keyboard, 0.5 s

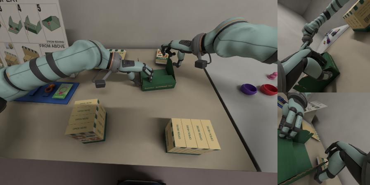R 117 257 364, -24 94 24, -65 -34 68, 30, tips 13 10 91, 13 68 91, 6 37 63. L 15 285 272, 40 91 5, -91 40 -11, 30, tips 13 -18 105, 18 -61 106, 3 -61 105. Base. Head 3 29. Camera 327, -2 79 61, 100 2 0

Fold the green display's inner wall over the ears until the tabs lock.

R> x1 L> d3 thumb 0 0 -1 middle 0 -1 -1
